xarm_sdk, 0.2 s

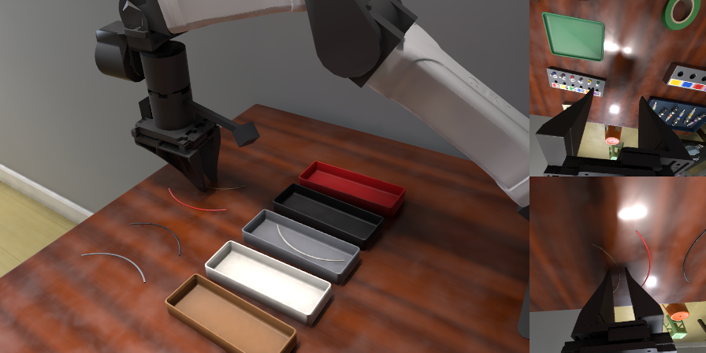R 520 -263 12, 6 -1 -100, -2 100 -1, 24. L 396 296 141, 5 -2 -100, 10 100 -1, 75. Camera 122 161 415, 47 -67 -58, -85 -52 -8
right.set_servo_cartesian([520.1, -262.6, 12.4, -179.5, 3.4, -178.6])
right.set_gripper_position(269)
left.set_servo_cartesian([395.7, 295.8, 140.9, -179.2, 2.7, 174.5])
left.set_gripper_position(850)

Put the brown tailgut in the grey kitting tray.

right.set_servo_cartesian([519.9, -260.4, 12.3, -180.0, 3.3, -179.0])
right.set_gripper_position(0)
